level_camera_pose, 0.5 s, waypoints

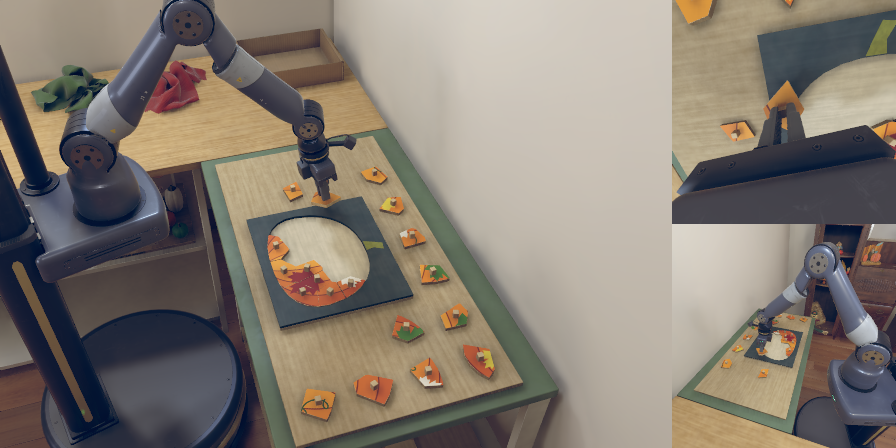R -34 1027 1239, 14 99 7, 44 0 -90, 11. Base. Camera 1915, 0 67 74, 100 0 0
R492757560514599507544500410011 B500500500

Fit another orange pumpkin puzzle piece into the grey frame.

R480757529514599504529500404000
